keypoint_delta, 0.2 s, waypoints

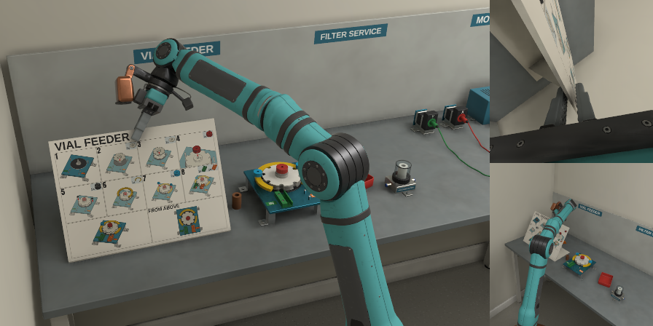R -262 763 1344, -40 71 -58, 29 -50 -81, 15. Camera 1012, 1 53 85, 100 -2 0

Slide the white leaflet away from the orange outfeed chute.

R500495492502493490492508514
